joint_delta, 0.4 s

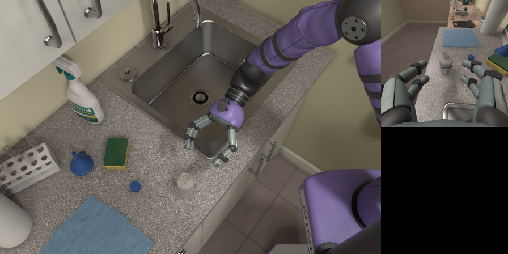R joints -41 40 4 113 66 69 -61, 197 444 951, -74 50 -45, 56 83 1, 67, tips 18 -41 147, 18 41 146, -18 41 146, -18 -41 146. Torso joints 529. Camera -199 465 1741, 51 2 -86, 1 -100 -1

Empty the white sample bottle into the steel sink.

R544544514521558518441501t500500500i500500499m500500499r500500499
